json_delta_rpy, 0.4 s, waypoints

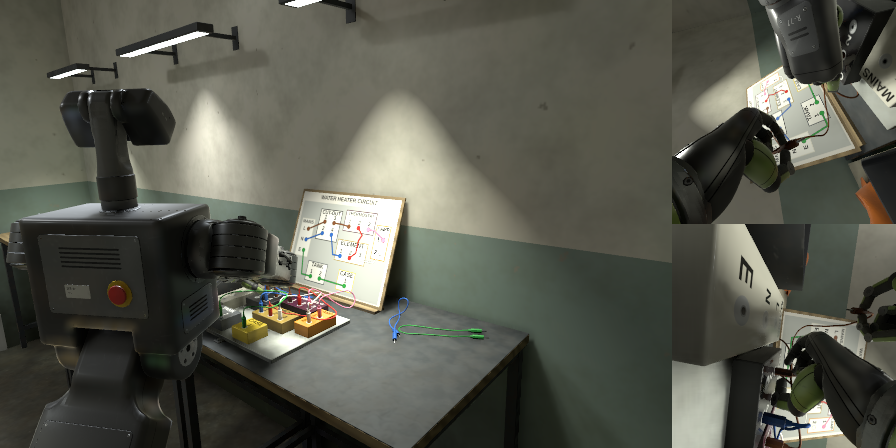R 615 -38 57, 26 -76 -59, 96 24 11, 12, tips 17 28 106, 18 66 108, 7 43 73, -10 42 63, -21 39 58. L 722 41 183, 83 -35 -44, 34 94 -11, 0, tips 18 -35 106, 20 -56 108, 7 -45 63, -10 -43 56, -22 -42 51. Base. Camera -681 -570 564, 95 22 -21, 22 -97 -4

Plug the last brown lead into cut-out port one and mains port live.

{"right": {"position": {"x": -3.1, "y": 10.0, "z": 13.1}, "thumb": {"thumb_x": 0.0, "thumb_y": 0.2, "thumb_z": 0.0}, "index": {"index_x": 0.2, "index_y": -0.2, "index_z": -0.2}, "middle": {"middle_x": 0.0, "middle_y": 0.0, "middle_z": 1.4}, "ring": {"ring_x": 0.0, "ring_y": -1.5, "ring_z": 2.1}, "little": {"little_x": -0.1, "little_y": -0.2, "little_z": 1.5}}, "left": {"position": {"x": 0.3, "y": -0.4, "z": -0.6}, "rotation": {"roll": 0.4, "pitch": -0.1, "yaw": 0.0}, "thumb": {"thumb_x": 1.1, "thumb_y": -8.6, "thumb_z": -4.4}, "index": {"index_x": 0.7, "index_y": 9.1, "index_z": -5.2}, "ring": {"ring_x": 0.4, "ring_y": 1.1, "ring_z": 0.3}, "little": {"little_x": 0.7, "little_y": 1.0, "little_z": 0.6}}, "base": {"forward": -0.2, "left": -0.2, "turn_left": 0.0}}
